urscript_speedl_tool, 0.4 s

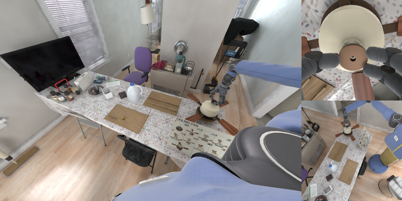R 603 716 675, -3 100 -3, 22 -2 -97, 37, tips 0 -30 158, 15 30 160, -15 29 160. Base. Head -23 46. Camera 1698, 0 72 69, 100 1 0

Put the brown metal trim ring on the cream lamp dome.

speedl(in_tool([0.002, -0.001, 0.032, 0.00, -0.02, 0.00]), a=5)
rq_move(218)
set_thumb([0.000, 0.000, 0.000])
set_index([0.000, 0.000, 0.000])
set_middle([0.000, 0.000, 0.000])
set_base([0.000, 0.000, 0.000])
set_head([0.00, 0.00])
